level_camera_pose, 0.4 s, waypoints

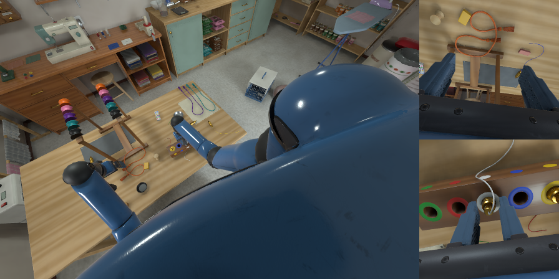R -174 856 446, 1 100 0, -85 1 -53, 31. L -459 653 178, -20 94 28, -81 0 -58, 94. Camera 937, 0 88 47, 100 0 0
R457714362501600500415501447031 L385663294480594528419500442094

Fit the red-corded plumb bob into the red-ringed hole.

R451704358500600500415500447031 L385663294480594527419500442094
